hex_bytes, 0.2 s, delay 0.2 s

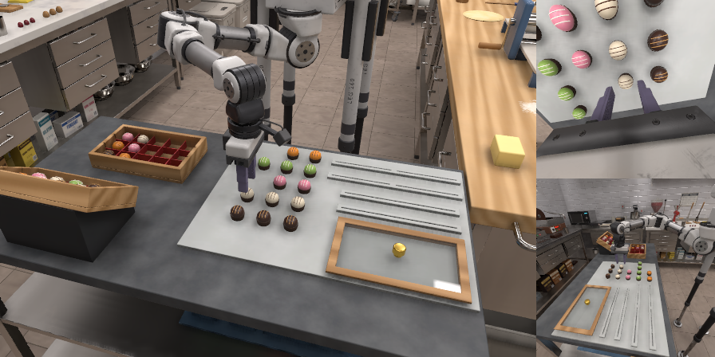R -46 541 739, -1 100 1, -28 1 -96, 41. Base. Camera 603, 0 59 81, 100 0 0

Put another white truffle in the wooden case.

7FF80689A800800800AC3800800800
